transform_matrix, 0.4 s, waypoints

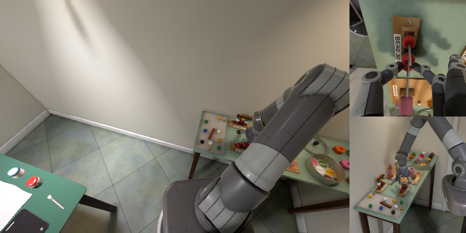R 397 -380 54, -6 -13 -99, 92 -38 0, 21, tips 0 -24 176, 30 108 170, 0 21 178, -30 95 176. Base. Camera 16 148 895, 62 -6 -78, -10 -100 0
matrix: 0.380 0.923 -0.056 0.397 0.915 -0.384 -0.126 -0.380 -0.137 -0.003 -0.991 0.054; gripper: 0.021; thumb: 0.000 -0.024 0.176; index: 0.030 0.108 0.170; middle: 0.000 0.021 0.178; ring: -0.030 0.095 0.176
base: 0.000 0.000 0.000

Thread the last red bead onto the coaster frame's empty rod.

matrix: 0.380 0.923 -0.053 0.396 0.914 -0.384 -0.128 -0.379 -0.139 0.000 -0.990 0.048; gripper: 0.027; thumb: 0.000 -0.027 0.176; middle: 0.000 0.025 0.178
